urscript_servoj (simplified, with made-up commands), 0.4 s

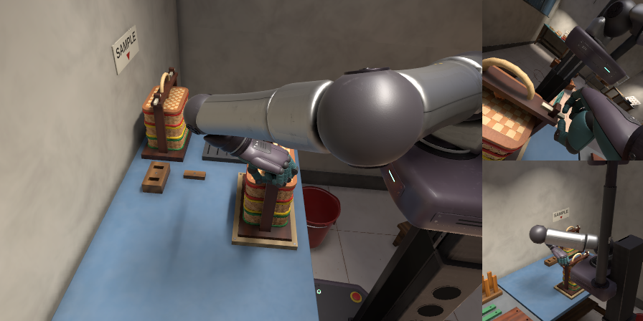R joints -47 80 -64 97 47 101 138, 355 15 223, -24 0 -97, -97 -4 24, 5, tips 18 33 106, 18 62 108, 7 43 71, -9 40 62, -21 39 58. Torso joints 880. Base. Camera 398 548 717, 6 -77 -63, -99 -13 6
servoj([-0.8282, 1.3989, -1.1142, 1.6908, 0.8227, 1.7610, 2.4039])
rq_move(242)
set_thumb([0.018, 0.033, 0.106])
set_index([0.018, 0.062, 0.108])
set_middle([0.007, 0.043, 0.071])
set_ring([-0.009, 0.040, 0.062])
set_little([-0.021, 0.039, 0.058])
set_torso([0.880])
set_base([0.000, 0.000, 0.0000])

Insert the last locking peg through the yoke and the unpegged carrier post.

servoj([-0.8720, 1.2897, -1.1666, 1.7232, 0.7397, 1.8198, 2.4189])
rq_move(167)
set_thumb([0.015, 0.014, 0.109])
set_index([0.016, 0.080, 0.111])
set_middle([0.007, 0.043, 0.074])
set_ring([-0.010, 0.040, 0.065])
set_little([-0.021, 0.039, 0.059])
set_base([0.000, 0.000, 0.0001])
